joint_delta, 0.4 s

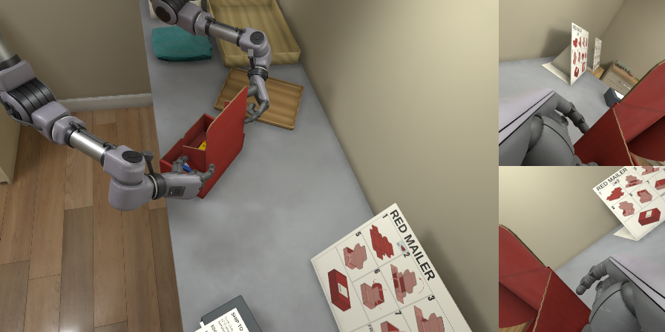R joints 24 4 70 68 -69 4, 578 -85 160, -23 89 -40, 97 21 -10, 38, tips 14 9 124, 24 82 126, 5 44 74, -11 40 66, -27 37 60. L joints 24 11 69 75 -70 3, 577 146 160, -21 -89 -40, -98 19 11, 23, tips 15 -21 124, 23 -73 126, 5 -44 72, -11 -40 64, -27 -38 58. Torso joints 678. Base. Camera 914 -581 986, -21 56 -80, 85 51 12

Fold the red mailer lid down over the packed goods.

R503511535510490500499t501500500i500501500m500500500r500500500l500500500 L512512517519488486514t500510501i500492500m500500502r500500502l500500502 B500500500
